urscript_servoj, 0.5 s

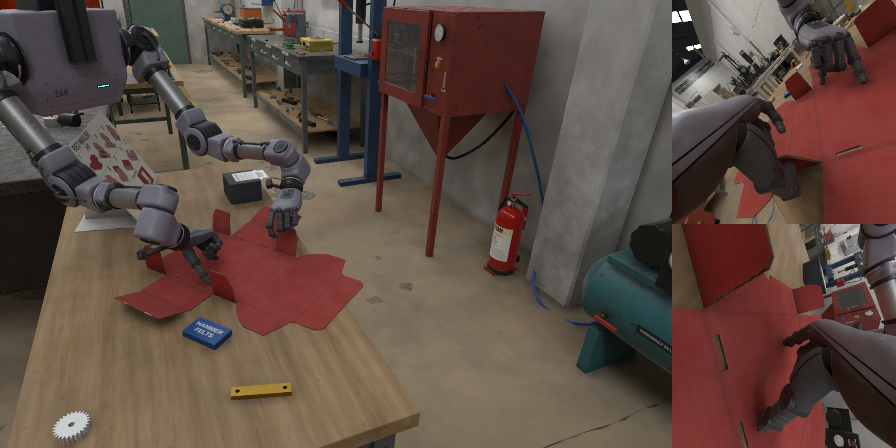R joints 27 -10 72 39 -93 -123, 556 -41 796, 41 29 -86, -53 85 4, 73, tips 15 -13 122, 26 107 124, 5 43 74, -11 40 66, -27 38 59. L joints 37 2 60 55 -74 -79, 648 129 831, 22 -28 -93, -29 89 -34, 28, tips 16 -17 108, 23 -75 110, 5 -43 75, -11 -40 66, -27 -38 59. Torso joints 456. Base. Camera 1364 -749 1447, -47 76 -45, 85 53 1
servoj([0.4752, -0.1809, 1.2569, 0.6776, -1.6297, -2.1434]) # right
rq_move(62) # right
set_thumb([0.015, -0.013, 0.122]) # right
set_index([0.026, 0.107, 0.124]) # right
set_middle([0.005, 0.043, 0.074]) # right
set_ring([-0.011, 0.040, 0.066]) # right
set_little([-0.027, 0.038, 0.059]) # right
servoj([0.6476, 0.0429, 1.0396, 0.9633, -1.2988, -1.3782]) # left
rq_move(182) # left
set_thumb([0.016, -0.017, 0.108]) # left
set_index([0.023, -0.075, 0.110]) # left
set_middle([0.005, -0.043, 0.075]) # left
set_ring([-0.011, -0.040, 0.066]) # left
set_little([-0.027, -0.038, 0.059]) # left
set_torso([0.456])
set_base([0.000, 0.000, 0.0000])

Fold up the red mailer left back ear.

servoj([0.4704, -0.1750, 1.2259, 0.6924, -1.6172, -2.1546]) # right
rq_move(72) # right
set_thumb([0.023, -0.008, 0.123]) # right
set_index([0.026, 0.111, 0.122]) # right
set_ring([-0.011, 0.040, 0.065]) # right
servoj([0.6471, -0.0545, 1.0014, 0.9097, -1.2308, -1.3793]) # left
rq_move(185) # left
set_index([0.024, -0.075, 0.110]) # left
set_middle([0.005, -0.043, 0.074]) # left
set_little([-0.027, -0.037, 0.059]) # left
set_torso([0.455])
set_base([0.000, 0.000, -0.0006])
